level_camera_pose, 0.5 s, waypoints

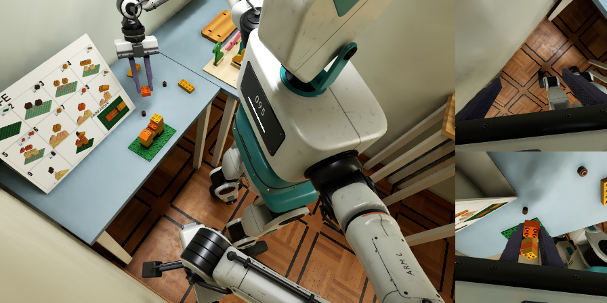R -168 808 668, 14 90 -41, 94 1 34, 30. L 38 692 62, 0 100 0, -33 0 94, 128. Base. Camera 927, 14 87 47, 99 -16 0
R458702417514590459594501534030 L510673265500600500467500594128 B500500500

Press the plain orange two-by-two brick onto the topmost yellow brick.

R469694394537590476555500584020 L510673266
